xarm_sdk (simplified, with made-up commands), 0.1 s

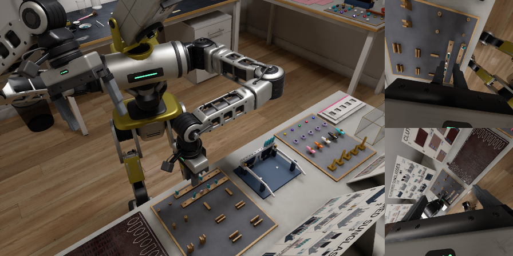R 431 -152 433, 40 18 -90, -36 -87 -34, 110. L 413 45 116, 0 0 -100, -96 -28 0, 20. Base. Camera 935 -95 799, -72 21 -66, 32 94 -5
right.set_servo_cartesian([430.7, -152.2, 432.9, -159.2, -16.4, -28.6])
right.set_gripper_position(850)
left.set_servo_cartesian([412.8, 45.2, 116.4, 179.7, 0.1, -74.0])
left.set_gripper_position(157)
base.move(0.0, 0.0, 0.0)

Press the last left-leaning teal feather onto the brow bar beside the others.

right.set_servo_cartesian([430.5, -152.1, 433.2, -159.2, -16.4, -28.6])
left.set_servo_cartesian([412.9, 43.0, 82.4, 179.8, -0.1, -74.0])
base.move(-0.1, 0.0, 0.0)
